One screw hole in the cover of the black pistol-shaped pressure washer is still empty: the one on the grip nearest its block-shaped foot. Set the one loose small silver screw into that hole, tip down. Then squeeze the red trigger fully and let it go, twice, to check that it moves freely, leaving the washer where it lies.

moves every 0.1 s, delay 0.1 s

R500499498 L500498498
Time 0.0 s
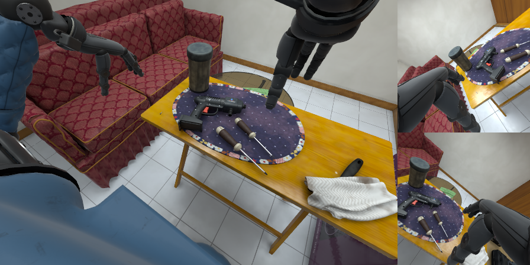C551 R541548316500600500556500583096t517487622i529606624m506607625r482607621e594505252 L449571354500600500444500417096t517513622i529394623m506393625r482393621e388576303

R500497498 L500499499
R500494498e499497500 Le500498498
R500490498e499493499 Le500496495
R500486498e498490498 L500499498e499494492
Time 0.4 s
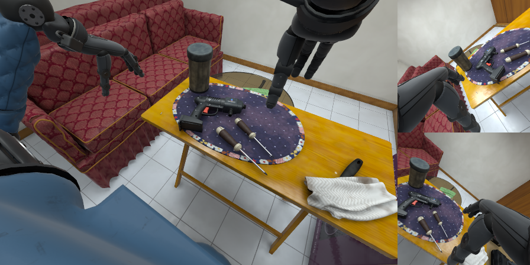C550 R539541315500600500555500584096t517487622i529606624m506607625r482607621e592499252 L445567353500600500445500416096t517513622i529394623m506393625r482393621e386571300

R500484498e497487497 Le499493491
R500482498e497484496 Le499492490
R500480498e497483496 Le499491489
R501480499e497483496 Le500491489
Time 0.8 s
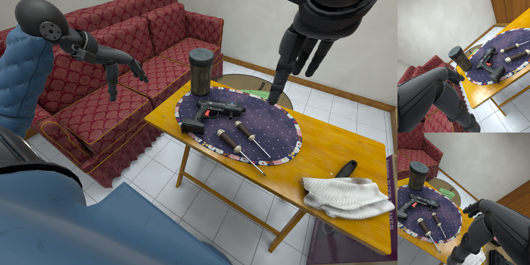C550 R540540319500600500555500584096t517487622i529606624m506607625r482607621e592498254 L447574357500600500445500416096t517513622i529394623m506393625r482393621e387574300

R501481499e497483496 Le500491489
R501481499e497484497 Le500490490
R500483499e497485497 Le500491491
R500486499e498488498 L500498498e500492493
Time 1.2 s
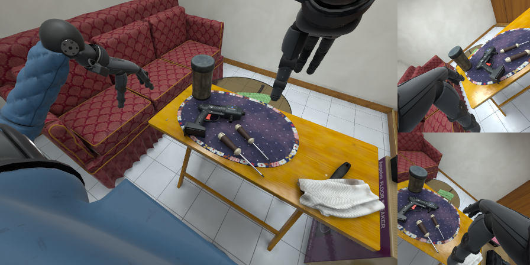C551 R540541320500600500556500583096t517487622i529606624m506607625r482607621e590499253 L447582358500600500445500417096t517513622i529394623m506393625r482393621e387579297

R501490499e499492499 Le500494495
R501494499
hold
hold
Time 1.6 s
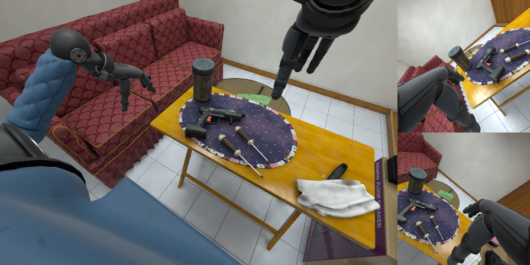C550 R543545324500600500556500583096t517487622i529606624m506607625r482607621e592503256 L450588362500600499444500417096t517513622i529394623m506393625r482393621e389583299

hold
hold
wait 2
Lm500509501r500504501
Lm500534493r502523500
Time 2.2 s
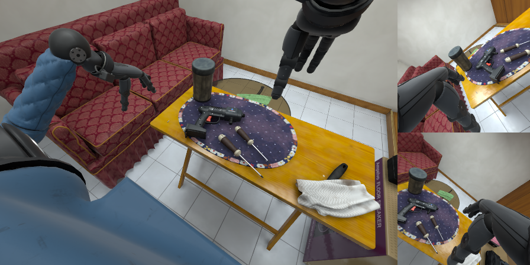C551 R541547323500600500555500583096t517487622i529606624m506607625r482607621e591504255 L448590360500600500445500417096t517513622i529394623m506393625r482393621e388585297

Li500501500m500555472r505557482
Lm500549458r504559456
Lm500527463r502538451
hold
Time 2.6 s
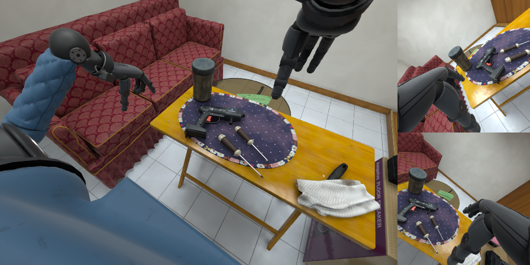C551 R541547323500600500555500583096t517487622i529606624m506607625r482607621e591504255 L448590360500600500445500417073t517513622i529395624m506452591r487456591e388585297

Lm500503492
Lm500500495r500500494
L501500499500499500500t500496501i499509501m500500496
L502505502500494499500t500491502i499514502
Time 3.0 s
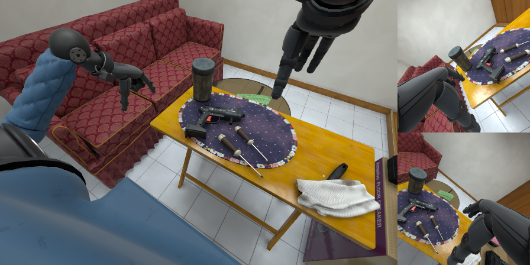C551 R541547323500600500555500583096t517487622i529606624m506607625r482607621e591504255 L448590360500600500445500417070t517513622i529396624m506456577r487460569e388585297

L503511505499490498500t500490501i499515497r500500499
L504516507498486498500t500488500i499513492
L504519509498483498500t500489495i499512486
L504520509498483497500t500487489i499511488
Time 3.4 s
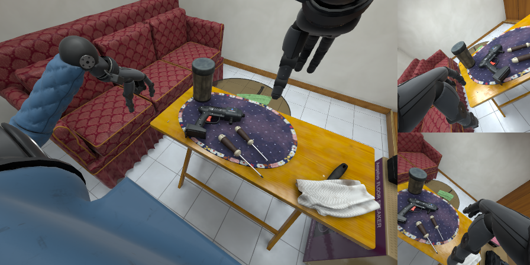C551 R541547323500600500555500583096t517487622i529606624m506607625r482607621e591504255 L450596363503600497460499408047t517499623i527416619m506456575r487460567e390588297

L504520509499483497500t500488485i499510492
L504521509499482497500t500489488i499510497
L504521509499482497500t500490494i499510499
L504520509499483497500t500490498i499510500
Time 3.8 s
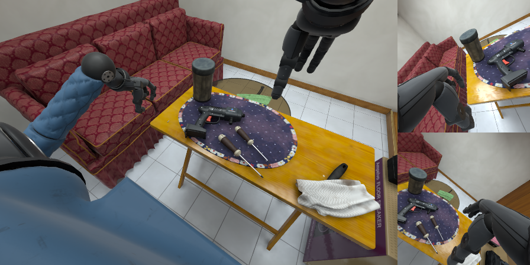C551 R541547323500600500555500583096t517487622i529606624m506607625r482607621e591504255 L452607368509600496489497401022t517482608i526431609m506456575r487460567e394593297

L504520509499483497500t500489500i500505500
L505520509500483497500i500503500
L504519508500484498500t500496500
L503516507499486498500t500501499i499507498m500500498r500500498
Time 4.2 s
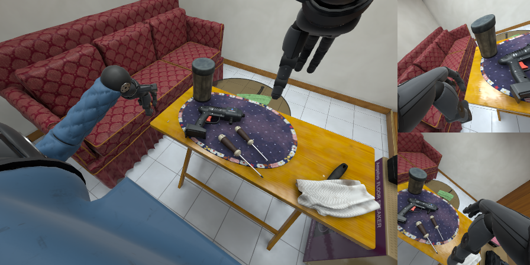C551 R541547323500600500555500583096t517487622i529606624m506607625r482607621e591504255 L454616373514599498514496401008t517472608i525437609m506456575r487460567e400598297

L502512505500489498500t500502500i500501500m500499500r500500499
L502505502t500499500
L501500499t501493498i500504498m500500499r500500499
L500498498500500500500t500498500i500499501m500501500r500500501
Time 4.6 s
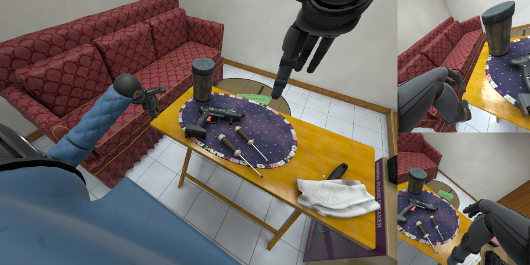C551 R541547323500600500555500583096t517487622i529606624m506607625r482607621e591504255 L454620375516599499524495403006t517471607i525440608m506456575r487460566e403601296

Li500498501
L500499499500499500500t499501501m500500501
L501502500500494499500
L501505501501489498500
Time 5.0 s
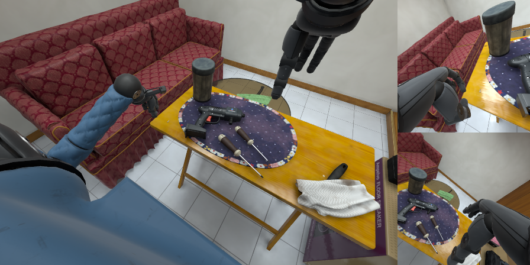C551 R541547323500600500555500583096t517487622i529606624m506607625r482607621e591504255 L454620375516599499526495403006t517470608i525438609m506456575r487460567e404601296

L502506503501486497500
L502508503501483497500
L502509503501482497500
L502509503501482497500
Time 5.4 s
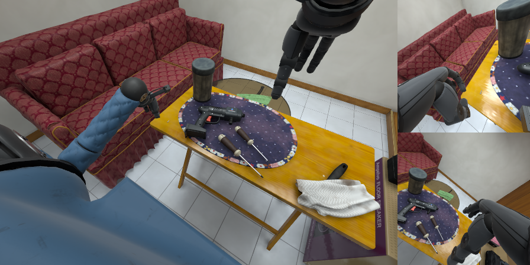C551 R541547323500600500555500583096t517487622i529606624m506607625r482607621e591504255 L455625377521598505550494413006t517470608i525438609m506456575r487460567e411606296

L502508503501482496500
L502508502501482497500
L502509502501483497500
L502509503502483497500
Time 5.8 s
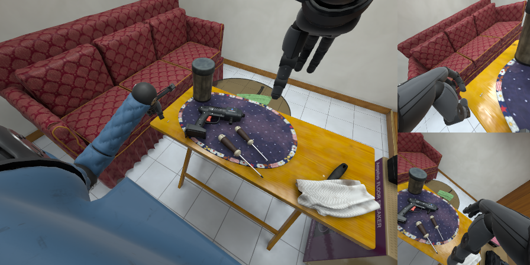C551 R541547323500600500555500583096t517487622i529606624m506607625r482607621e591504255 L456629378523597511568492428006t517470608i525438609m506456575r487460567e419610295

L502509503502482497500e518505501
L502509502502482498500
L502508502503482498500
L503509502503482498500
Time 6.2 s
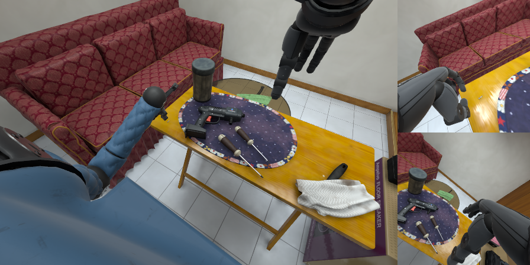C550 R543545324500600500556500583096t517487622i529606624m506607625r482607621e592502256 L458632383523595522586490451006t517470608i525438609m506456575r487460567e429610297

L503509503503482498500
L503509503502483498500
L503508502502483498500
L502508502503483498500
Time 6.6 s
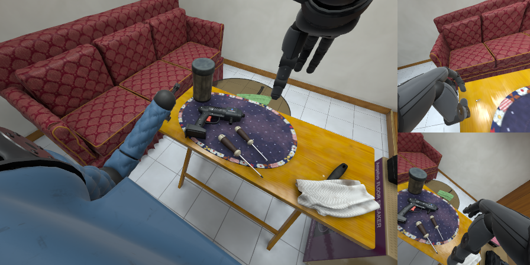C550 R543545324500600500556500583096t517487622i529606624m506607625r482607621e592502256 L459636385519593531596489475006t517470608i525438609m506456575r487460567e438612297

L502507502503485498500
L502505501502489498500
L501501500
hold
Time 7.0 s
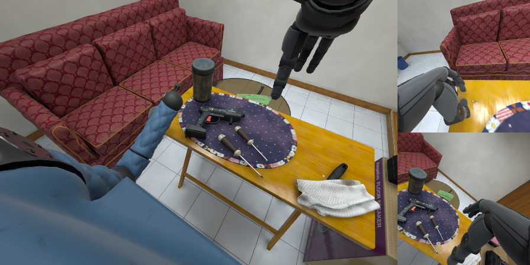C550 R543545324500600500556500583096t517487622i529606624m506607625r482607621e592502256 L460639386516592536599486490006t517470608i525438609m506456575r487460567e444612298

L500498499
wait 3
L500497498500499500500
hold
hold
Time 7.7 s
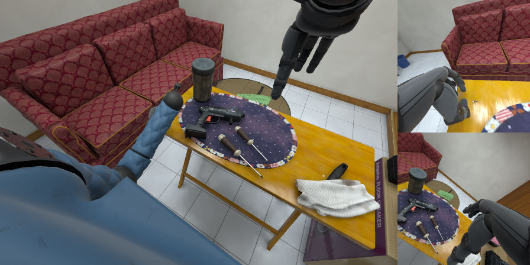C550 R542545324500600500556500583096t517487622i529606624m506607625r482607621e592502256 L460639386516592536599487491006t517470608i525438609m506456575r487460567e444612298

hold
L501501501
L502505503
L503509505
L504510506e502497505
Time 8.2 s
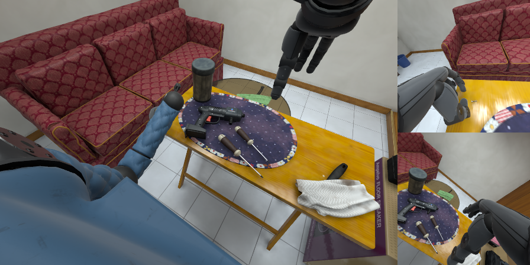C550 R542545324500600500556500583096t517487622i529606624m506607625r482607621e592502256 L461641387516592536599486491006t517470608i525438609m506456575r487460567e445612299

L503510504
L502508503
L501507501
L501505500
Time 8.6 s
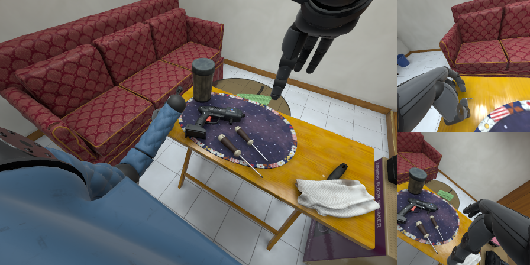C550 R542545324500600500556500583096t517487622i529606624m506607625r482607621e592502256 L462646389516592536599487491006t517470608i525438609m506456575r487460567e445612300

L500504499
L500503499
hold
hold
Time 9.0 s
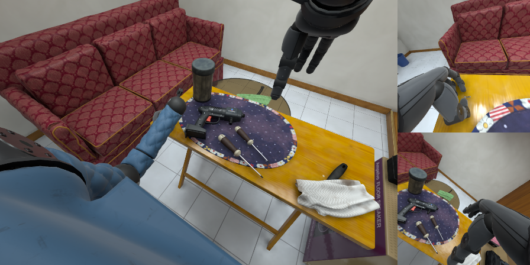C550 R542545324500600500556500583096t517487622i529606624m506607625r482607621e592502256 L462648389516592536599486491006t517470608i525438609m506456575r487460567e446612299

hold
Lt500494500i499505500
hold
Li499505500
Lt500497500i499505500
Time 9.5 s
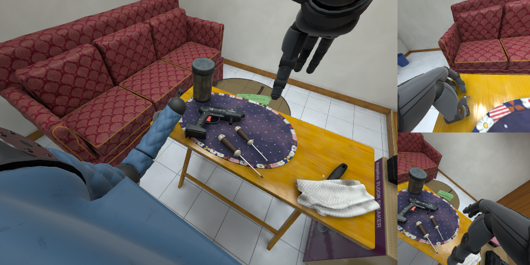C550 R543545324500600500556500583096t517487622i529606624m506607625r482607621e592502256 L462648389516592536599486491000t517465608i525442609m506456575r487460567e446612299

Li499505500
Lt500497500i499505500
Lt501496500i500504500
Lt501500499i500501499
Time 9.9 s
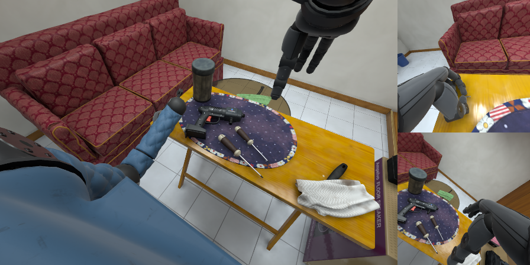C550 R543545324500600500556500583096t517487622i529606624m506607625r482607621e592502256 L462648389516592536599486491000t517462608i524447610m506456575r487460567e445612299

Lt501499498i500503497m500500498r500500498
Lm500500497r500500497
Lt500497499i500503499m500500497
Lm500500497r500500497
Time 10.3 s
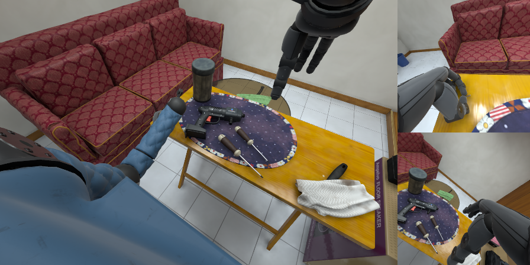C550 R543545324500600500556500583096t517487622i529606624m506607625r482607621e592502256 L462648389516592536599487491000t517464608i524448609m506456572r487460564e445612299

hold
hold
L500496499i500503498m500500498r500499499
L500494499
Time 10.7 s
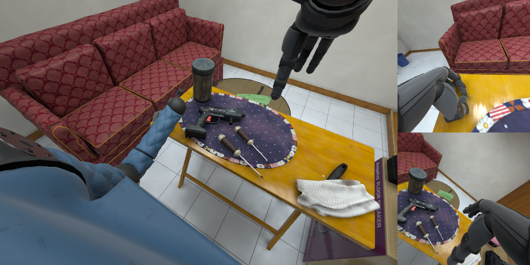C550 R543545324500600500556500583096t517487622i529606624m506607625r482607621e592502256 L462648389516592536599487491000t517463608i524448610m506456570r487460562e445612299

L500491499500501501500
L501489499500502501500
L502487499499505501500
L502485498497509502500
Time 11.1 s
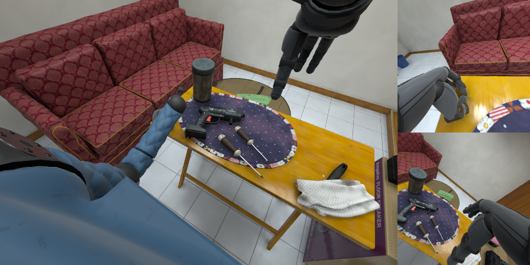C550 R543545324500600500556500583096t517487622i529606624m506607625r482607621e592502256 L462644389516592535598488487000t517463608i524448609m506456569r487459562e445611300

L503483498497513503500
L504481499496516503500
L504481499495516503500
L504481499495516504500
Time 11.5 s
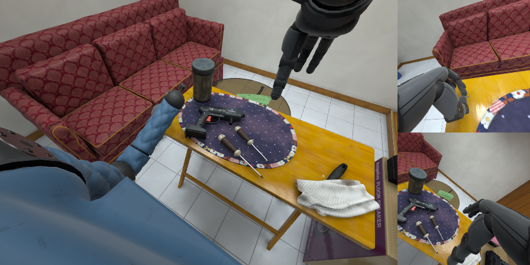C550 R542545324500600500556500583096t517487622i529606624m506607625r482607621e592502256 L463638389518595526595490470000t517463608i524448609m506456569r487459562e441610302

L504482499496517504500e487493510
L504482499496517504500
L504485498496516504500
L504487499497516504500
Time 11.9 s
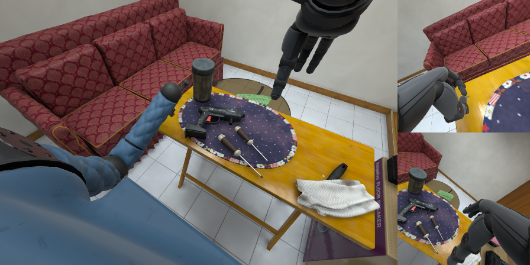C550 R542545324500600500556500583096t517487622i529606624m506607625r482607621e592502256 L465631388517597515585493447000t517463608i524448609m506456569r487459562e435607306

L504489499498516505500
L505490498498517505500
L505491498497517505500
L504491498497516505500
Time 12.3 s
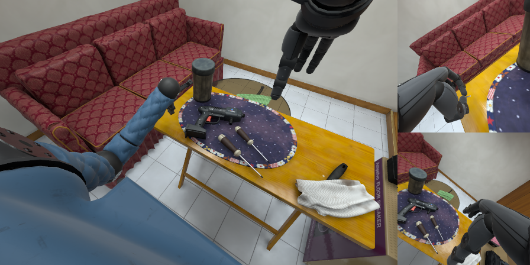C550 R543545324500600500556500583096t517487622i529606624m506607625r482607621e592502256 L467627388512599507567497426000t517463608i524448609m506456569r487459562e431605308

L504491499498513504500
L503493499499510503500
L502495498499506502500
hold
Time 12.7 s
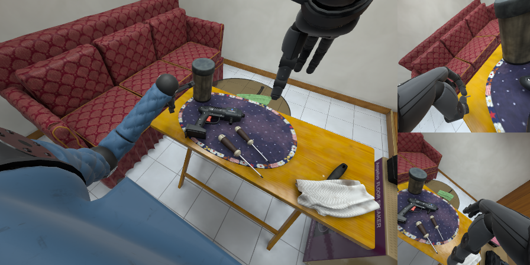C550 R543545324500600500556500583096t517487622i529606624m506607625r482607621e592502256 L468625388507600503555498416000t517463608i524448609m506456569r487459562e429603310

hold
L500499499
L501499499500501500500
L503498498500505502500
L505497498501509504500
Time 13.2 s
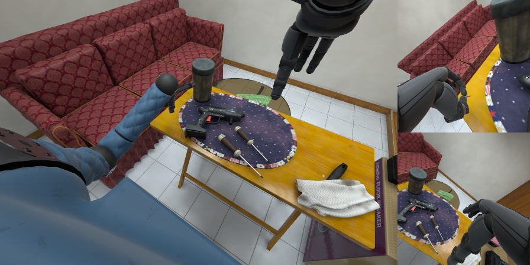C550 R543545324500600500556500583096t517487622i529606624m506607625r482607621e592502256 L468625388507600502554498416000t517463608i524448609m506456569r487459562e428603310

L507496497501513506500e492494505
L508496497500516507500
L508495497500517508500
L509496497500517507500
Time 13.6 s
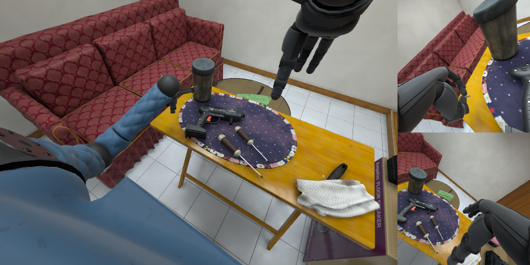C550 R543545324500600500556500583096t517487622i529606624m506607625r482607621e592502256 L471624387498600502535503406000t517463608i524448609m506456569r487459562e425601312

L509496496500517507500
L509496496500517507500
L509495496501517507500
L509496496502517507500
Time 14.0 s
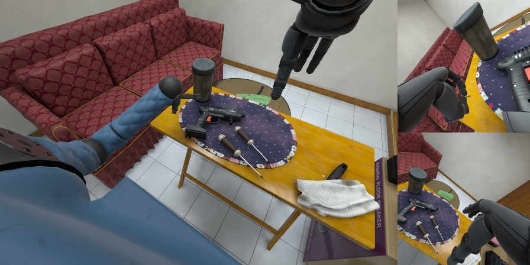C550 R543545324500600500556500583096t517487622i529606624m506607625r482607621e592502256 L475623386486599505506506400000t517463608i524448609m506456569r487459562e422598313

L508496496503517507500
L509496496504517506500
L509496496504517506500
L509496495504517506500
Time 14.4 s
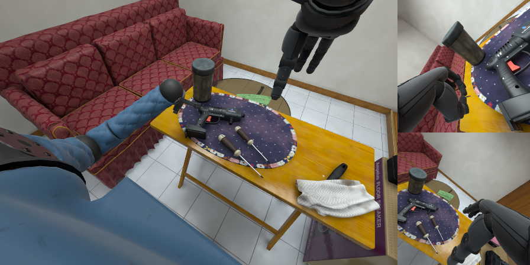C550 R543545324500600500556500583096t517487622i529606624m506607625r482607621e592502256 L478621385478597515479510403000t517463608i524448609m506456569r487459562e418596314

L508496495504517506500
L508497495504517506500
L508496495505517506500
L508496495505517506500
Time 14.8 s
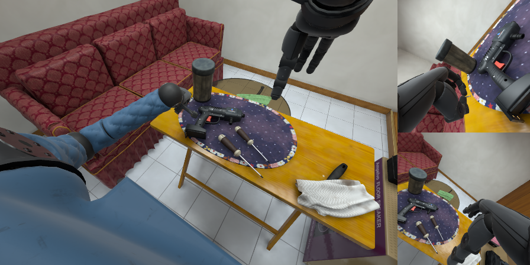C550 R543545324500600500556500583096t517487622i529606624m506607625r482607621e592502256 L482620384475593527454513412000t517463608i524448609m506456569r487459562e414593314

L508496495506517505500
L508497495506517503500
L508497495507517503500
L507496495507517503500
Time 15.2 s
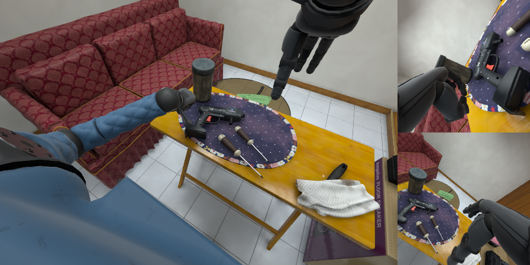C550 R543545324500600500556500583096t517487622i529606624m506607625r482607621e592502256 L485619383478588542432517429000t517463608i524448609m506456569r487459562e408590314

L507496495507517503500
L507497495507517503500
L507497495507517503500
L507496496507517502500
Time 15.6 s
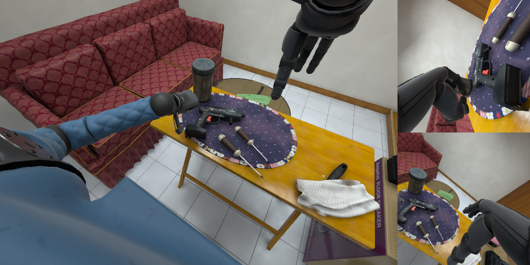C550 R543545324500600500556500583096t517487622i529606624m506607625r482607621e592502256 L488618382485583554417519448000t517463608i524448609m506456569r487459562e402585314

L507496496507517501500
L506497496508517500500
L506497495508517499500
L506497495507517498500
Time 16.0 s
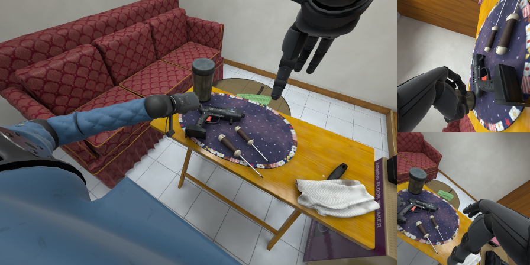C550 R543545324500600500556500583096t517487622i529606624m506607625r482607621e592502256 L492617381502574567406523477000t517463608i524448609m506456569r487459562e397579314

L506497496507517498500
L507496497508517499500
L507496496508517498500
L506496496507517497500
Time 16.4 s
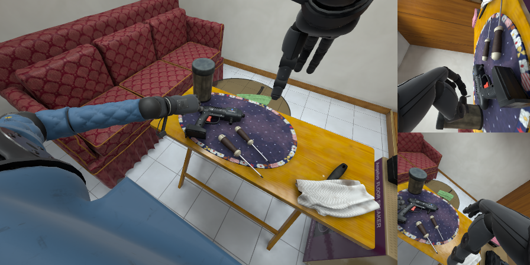C550 R543545324500600500556500583096t517487622i529606624m506607625r482607621e592502256 L496616380522566572404527504000t517463608i524448609m506456569r487459562e394573316

L506497496507517497500
L506497497507517496500
L506497497506517495500
L506496497506517495500
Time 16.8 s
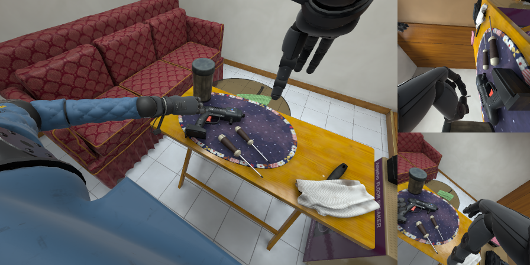C550 R543545324500600500556500583096t517487622i529606624m506607625r482607621e592502256 L499615379541558571409530528000t517463608i524448609m506456569r487459562e394566320

L506496497506517495500
L506497497505517495500
L506498497505515496500
L505498497504512497500
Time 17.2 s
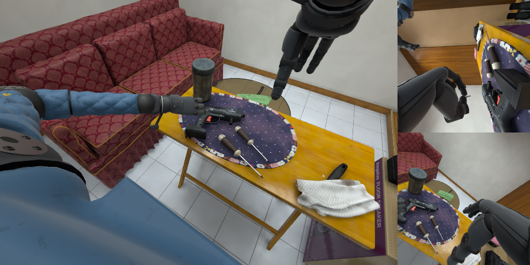C550 R543545324500600500556500583096t517487622i529606624m506607625r482607621e592502256 L502614378562548562421533552000t517463608i524448609m506456569r487459562e398563324

L503498497502506498500
L501498498
hold
L500498499500500500500
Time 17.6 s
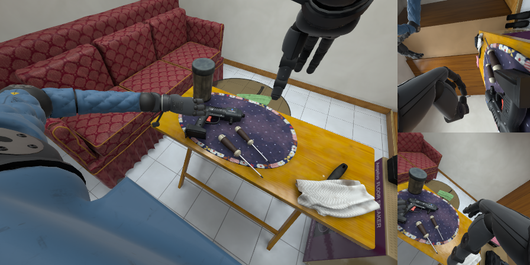C550 R543545324500600500556500583096t517487622i529606624m506607625r482607621e592502256 L503614377568545558427533559000t517463608i524448609m506456569r487459562e399564325

hold
L501499499
L501505499499500501500
L501512499497500502500
L501518499496500503500
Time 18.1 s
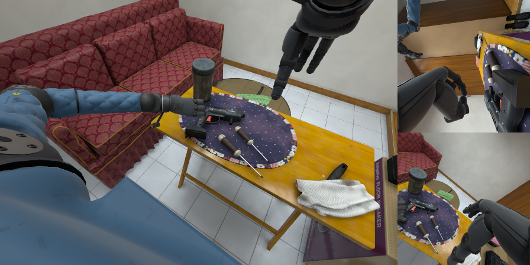C550 R543545324500600500556500583096t517487622i529606624m506607625r482607621e592502256 L504617378567548557426533559000t517463608i524448609m506456569r487459562e400565325

L501522498495499504500
L501522499496499504500
L501519499497499503500
L501514499498500502500
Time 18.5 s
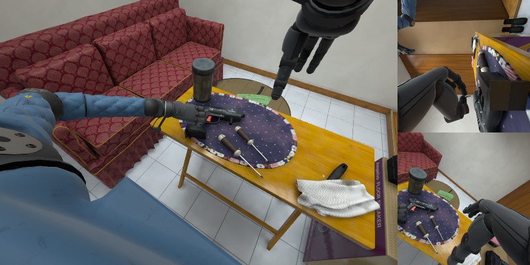C550 R543545324500600500556500583096t517487622i529606624m506607625r482607621e592502256 L504628378564555554424533556000t517463608i524448609m506456569r487459562e403568326

L500511498499500502500
L500506498
L500504499
hold
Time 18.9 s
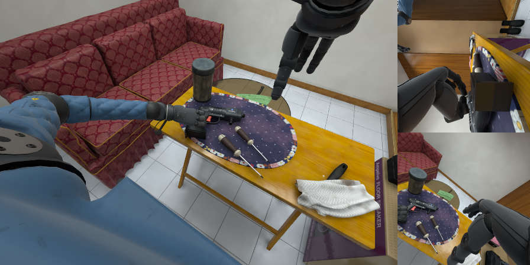C550 R543545324500600500556500583096t517487622i529606624m506607625r482607621e592502256 L504631377563556554424532556000t517463608i524448609m506456569r487459562e405570326

L500499499
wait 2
L500499498
L500500498
L500501499
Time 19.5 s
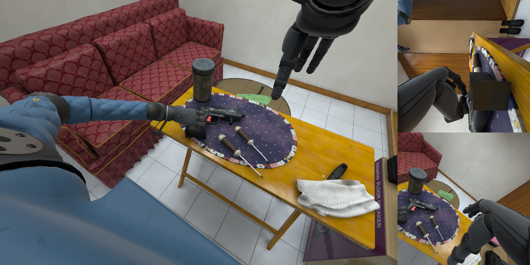C550 R543545324500600500556500583096t517487622i529606624m506607625r482607621e592502256 L504631377563556554423532556000t517463608i524448609m506456569r487459562e405570326

L500501499
L500501498
L500502498499500500500
L500502498498499501500
